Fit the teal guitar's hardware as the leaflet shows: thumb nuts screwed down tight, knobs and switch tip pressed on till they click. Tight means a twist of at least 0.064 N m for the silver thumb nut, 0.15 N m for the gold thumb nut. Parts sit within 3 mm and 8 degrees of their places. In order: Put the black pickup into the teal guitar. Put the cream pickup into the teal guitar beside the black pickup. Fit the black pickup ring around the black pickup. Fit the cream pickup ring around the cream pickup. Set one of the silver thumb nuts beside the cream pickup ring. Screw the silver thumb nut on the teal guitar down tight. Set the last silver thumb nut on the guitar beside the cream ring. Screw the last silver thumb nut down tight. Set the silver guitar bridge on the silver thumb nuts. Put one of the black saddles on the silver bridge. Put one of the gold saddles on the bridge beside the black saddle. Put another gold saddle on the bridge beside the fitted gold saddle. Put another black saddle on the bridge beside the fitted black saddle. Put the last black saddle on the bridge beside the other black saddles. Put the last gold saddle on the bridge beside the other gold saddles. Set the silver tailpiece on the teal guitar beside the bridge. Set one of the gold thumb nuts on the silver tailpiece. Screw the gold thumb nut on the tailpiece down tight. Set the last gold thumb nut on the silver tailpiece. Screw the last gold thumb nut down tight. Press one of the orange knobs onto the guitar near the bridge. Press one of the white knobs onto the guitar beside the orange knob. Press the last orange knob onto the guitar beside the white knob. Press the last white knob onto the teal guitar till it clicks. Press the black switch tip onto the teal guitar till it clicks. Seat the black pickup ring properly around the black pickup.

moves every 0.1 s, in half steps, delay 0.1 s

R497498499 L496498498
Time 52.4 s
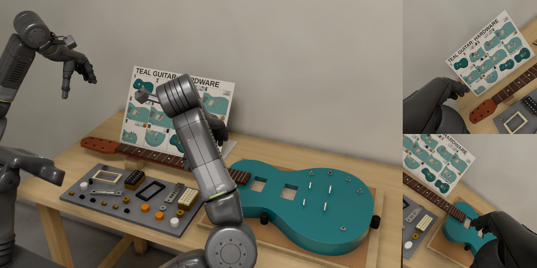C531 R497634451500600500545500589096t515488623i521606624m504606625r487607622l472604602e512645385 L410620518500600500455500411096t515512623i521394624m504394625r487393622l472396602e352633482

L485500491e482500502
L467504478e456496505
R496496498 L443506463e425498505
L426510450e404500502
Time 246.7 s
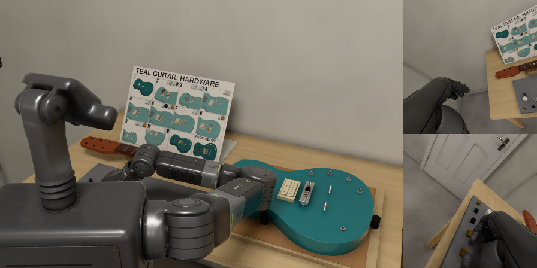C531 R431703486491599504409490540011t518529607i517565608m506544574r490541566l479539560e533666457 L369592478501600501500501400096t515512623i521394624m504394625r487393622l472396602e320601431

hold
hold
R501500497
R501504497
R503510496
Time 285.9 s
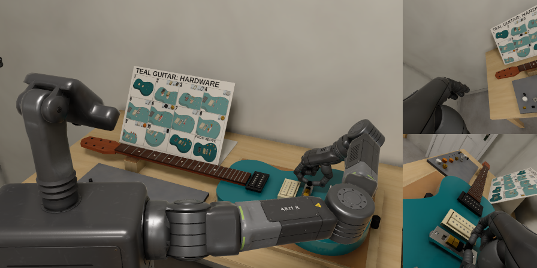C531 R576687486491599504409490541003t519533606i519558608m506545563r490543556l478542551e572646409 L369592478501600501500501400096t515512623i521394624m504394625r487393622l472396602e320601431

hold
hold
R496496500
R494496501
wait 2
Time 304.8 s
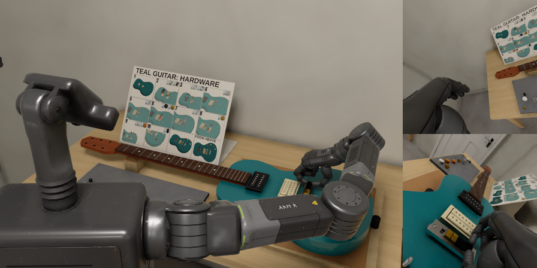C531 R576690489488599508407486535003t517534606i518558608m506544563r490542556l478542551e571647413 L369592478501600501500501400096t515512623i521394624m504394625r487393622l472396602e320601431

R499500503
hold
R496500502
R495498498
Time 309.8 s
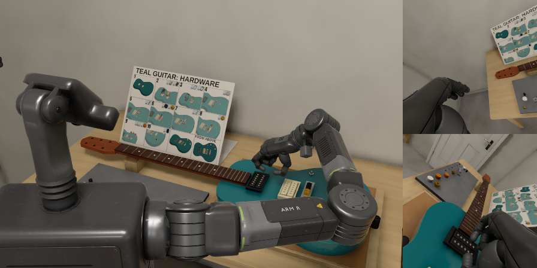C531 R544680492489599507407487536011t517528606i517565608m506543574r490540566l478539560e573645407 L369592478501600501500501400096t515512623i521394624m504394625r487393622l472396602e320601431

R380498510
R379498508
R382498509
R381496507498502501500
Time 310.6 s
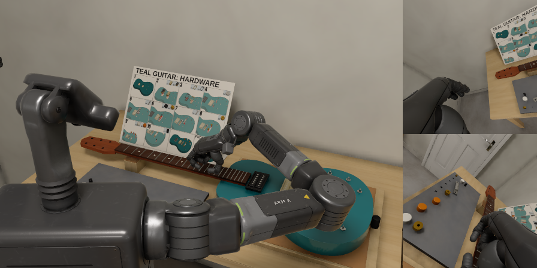C531 R499680495490599506408488538011t517528606i517565608m506543574r490540566l478539560e568650422 L369592478501600501500501400096t515512623i521394624m504394625r487393622l472396602e320601431

R383498506500502500500
R384498508
R384498508500502500500
R384498508
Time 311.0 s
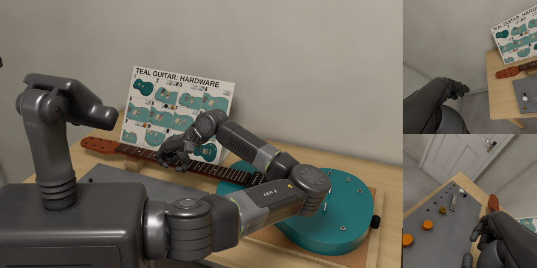C531 R472680498490599506408489538011t517528606i517565608m506543574r490540566l478539560e559653437 L369592478501600501500501400096t515512623i521394624m504394625r487393622l472396602e320601431

R383498506e430504575
R383498506500502500500e423500571
R384498508e417498567
R385498507
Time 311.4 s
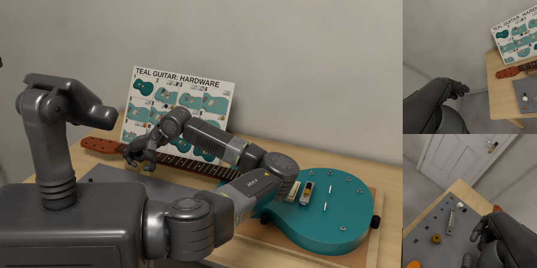C531 R448681499490599505409489539011t517528606i517565608m506543574r490540566l478539560e544654453 L369592478501600501500501400096t515512623i521394624m504394625r487393622l472396602e320601431

R385498505
R385498505500502500500
R385498507
R386498509
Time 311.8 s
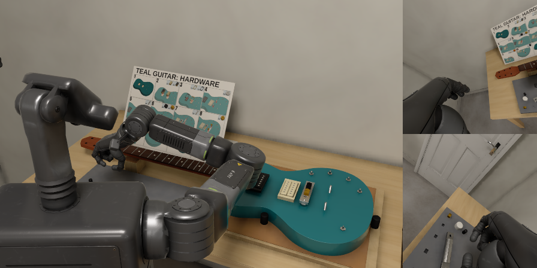C531 R427681501491599504409490540011t517528606i517565608m506543574r490540566l478539560e525654465 L369592478501600501500501400096t515512623i521394624m504394625r487393622l472396602e320601431

R385500507
R388510508501502502500e397492521
R398526505
R427552505
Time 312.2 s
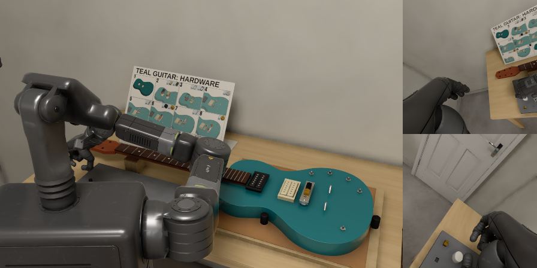C531 R403682503491600504409490541011t517528606i517565608m506543574r490540566l478539560e504653471 L369592478501600501500501400096t515512623i521394624m504394625r487393622l472396602e320601431

R459574502
R486578503
R497570499
R504552498
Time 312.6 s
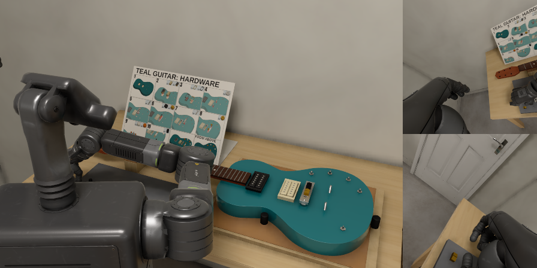C531 R392696504491599504409490541011t517528606i517565608m506543574r490540566l478539560e494659471 L369592478501600501500501400096t515512623i521394624m504394625r487393622l472396602e320600431

R504538498
R502520499
R502506499500500500500
hold
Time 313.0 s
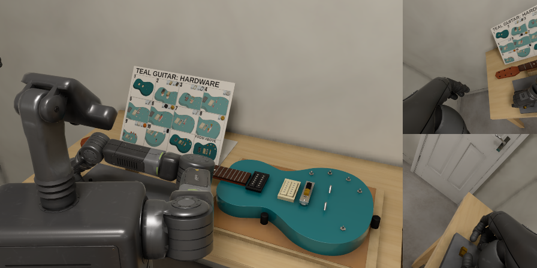C531 R392704504491599504409490541011t517528606i517565608m506543574r490540566l478539560e494664469 L369592478501600501500501400096t515512623i521394624m504394625r487393622l472396602e320600431

hold
hold
hold
R505496497
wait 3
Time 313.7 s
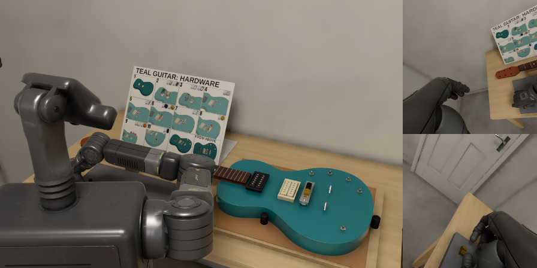C531 R393703504491599504409490541011t517528606i517565608m506543574r490540566l478539560e494664469 L369592478501600501500501400096t515512623i521394624m504394625r487393622l472396602e320600431

R501502497
R501504497
R503512496
R503516496
R503518496
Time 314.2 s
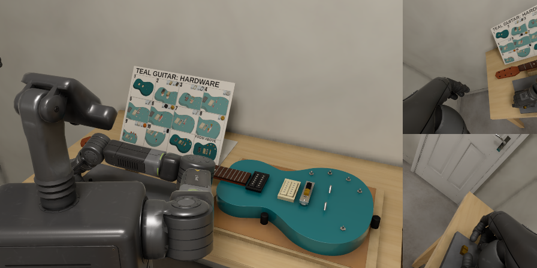C531 R393704504491599504409490541011t517528606i517565608m506543574r490540566l478539560e494665469 L369592478501600501500501400096t515512623i521394624m504394625r487393622l472396602e320600431

R502512499
R502508499
R501502497
hold
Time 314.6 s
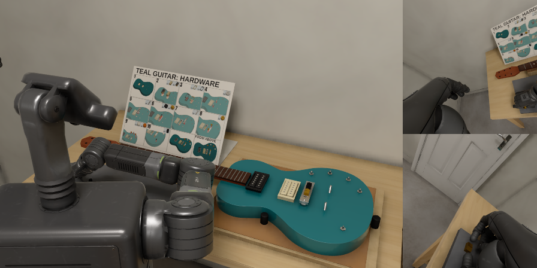C531 R393708504491599504409490541010t517529606i517565608m506543574r490540566l478539560e494666468 L369592478501600501500501400096t515512623i521394624m504394625r487393622l472396602e320600431

Rt500502501i500497500
Rt501504501i501495500
Ri501495500
Rt501503500i501495500
Rt500502500i500495500
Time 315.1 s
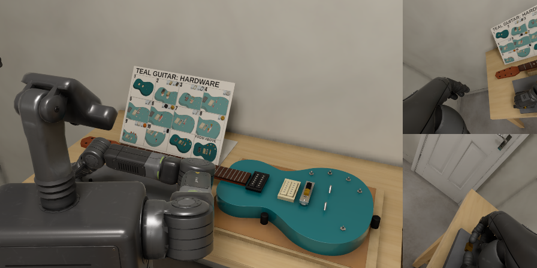C531 R393708503491599504409490541005t517532606i518561608m506543574r490540566l478539560e494666468 L369592478501600501500501400096t515512623i521394624m504394625r487393622l472396602e320600431

Rt500499500i500499499
Rt500500499i500498498l501500499
Rt501503498i501496497m500500497r500500497l501500497
Rt501504498i501495497
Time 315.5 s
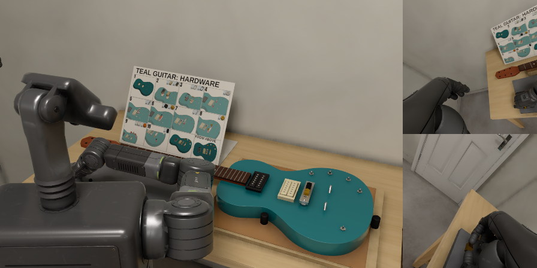C531 R393708503491599504409490541004t517533606i518559608m506543574r490540566l478539560e494666468 L369592478501600501500501400096t515512623i521394624m504394625r487393622l472396602e320600431

Rm500500497r500500497l501500497
Rt500505499i501493498m500500497r500500497l501501497
Rm500500497
R502496499m500500497r500500497l500500498
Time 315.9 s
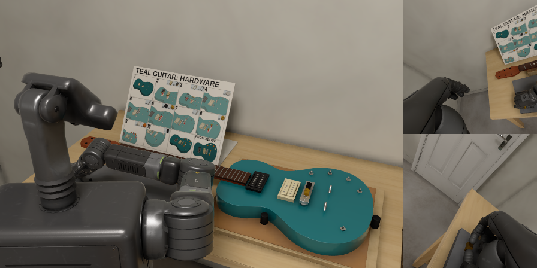C531 R393708503491599504409490541002t518534605i518559607m507543570r490540562l479539556e494666468 L369592478501600501500501400096t515512623i521394624m504394625r487393622l472396602e320600431

R502494499m500500497r500501497l500500498
R502490499
R501482497t500505497m500500497r500501498l500501498
R501476497e501482506
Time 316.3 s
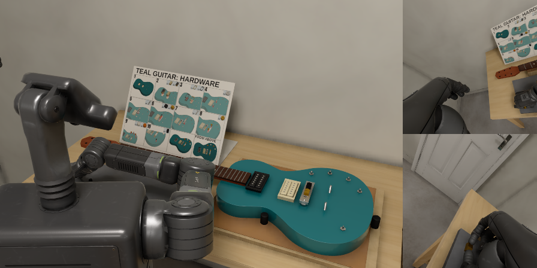C531 R393707503491599504409490541002t518533606i518558608m507543566r490541559l479540553e494666468 L369592478501600501500501400096t515512623i521394624m504394625r487393622l472396602e320600431

R502474499
R502474499i501494496m500501499r500501499l500501499
R502482499
hold
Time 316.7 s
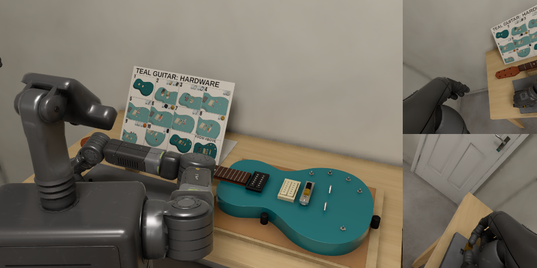C531 R393703503491599504409490541002t517533606i518558608m507543564r490541557l478541552e494663469 L369592478501600501500501400096t515512623i521394624m504394625r487393622l472396602e320600431

Rm500501499r499501499
hold
hold
R503472496
R503446496
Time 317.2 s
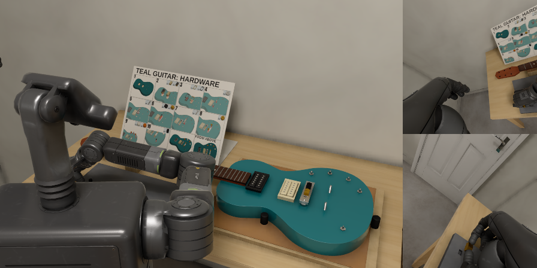C531 R393702503491599504409490541003t518534606i518558608m507545563r490542556l478542551e494663470 L369592478501600501500501400096t515512623i521394624m504394625r487393622l472396602e320600431

R508418498
R520410495
R551416491
R582440486
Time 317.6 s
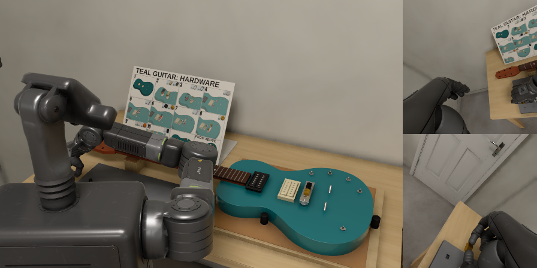C531 R395686503491599505409489541003t518534606i518558608m507545563r490542556l478542551e496656471 L369592478501600501500501400096t515512623i521394624m504394625r487393622l472396602e320600431

R606468484e597488488
R616486481500498500500
R617498480
R618500482
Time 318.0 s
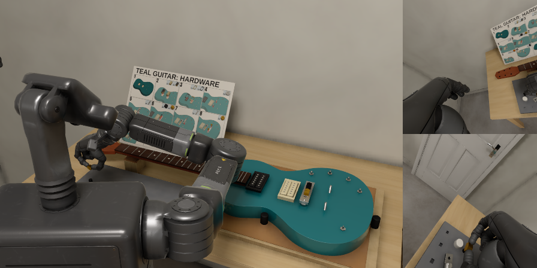C531 R416680500490599505409489541003t518534606i518558608m507545563r490542556l478542551e514653469 L369592478501600501500501400096t515512623i521394624m504394625r487393622l472396602e320601431

R616500483
R616500481
R617500480e595498440
R617500480e593492435
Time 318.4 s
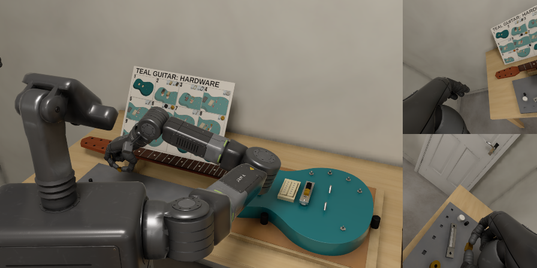C531 R439680497490599505409489540003t518534606i518558608m507545563r490542556l478542551e534655460 L369592478501600501500501400096t515512623i521394624m504394625r487393622l472396602e320601431

R618500482
R618500482
R616498483
R616498481
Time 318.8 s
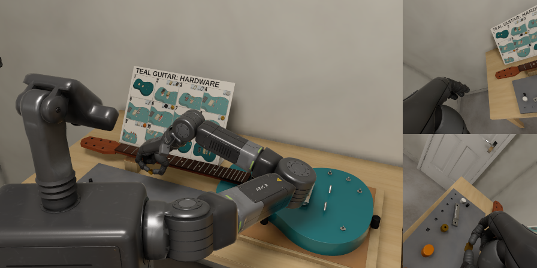C531 R460680494490599505409489541003t518534606i518558608m507545563r490542556l478542551e552654445 L369592478501600501500501400096t515512623i521394624m504394625r487393622l472396602e320601431

R616498481
R614498482499498498500
R614498482
R614500482
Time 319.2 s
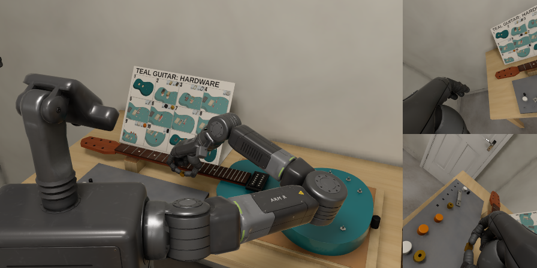C531 R486680490490599505409489540003t518534606i518558608m507545563r490542556l478542551e565651428 L369592478501600501500501400096t515512623i521394624m504394625r487393622l472396602e320601431

R616498481
R612498483
R612498483
R612500483
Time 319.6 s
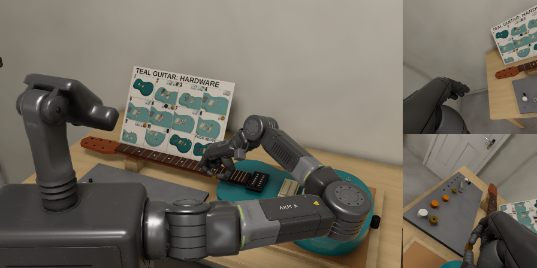C531 R510680486490599505409489540003t518534606i518558608m507545563r490542556l478542551e572646411 L369592478501600501500501400096t515512623i521394624m504394625r487393622l472396602e320601431

R612498483
R615498484
R615498484
R614498482
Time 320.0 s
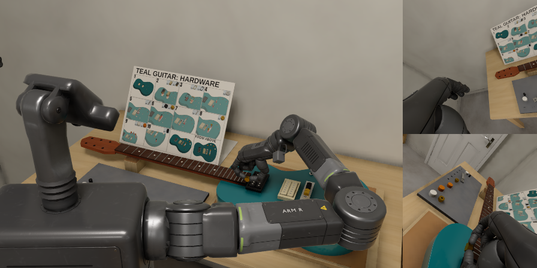C531 R533680483490599505409489540003t518534606i518558608m507545563r490542556l478542551e574641400 L369592478501600501500501400096t515512623i521394624m504394625r487393622l472396602e320601431

R612498483
R610498484
R604500485
R591504486
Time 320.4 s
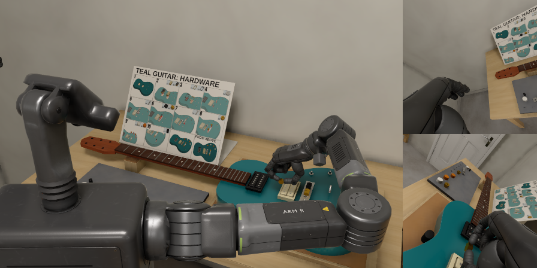C531 R556680479490599505409489540003t518534606i518558608m507545563r490542556l478542551e574638395 L369592478501600501500501400096t515512623i521394624m504394625r487393622l472396602e320601431

R574514488
R556524492
R531530496
R513530498
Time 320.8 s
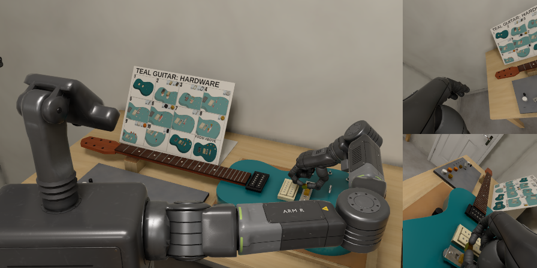C531 R571683477490599505409489540003t518534606i518558608m507545563r490542556l478542551e574639397 L370592478501600501500501400096t515512623i521394624m504394625r487393622l472396602e320601431

R499518498
hold
R497498499
hold
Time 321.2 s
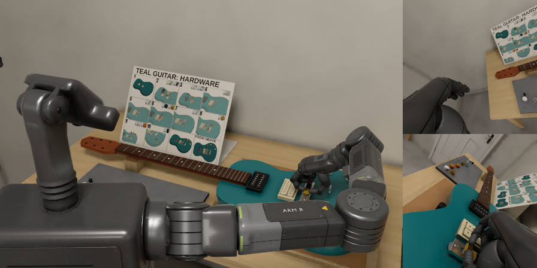C531 R571687477491599504409490540003t518534606i518558608m507545563r490542556l478542551e574639397 L369592478501600501500501400096t515512623i521394624m504394625r487393622l472396602e320601431

hold
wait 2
R494498501
hold
hold
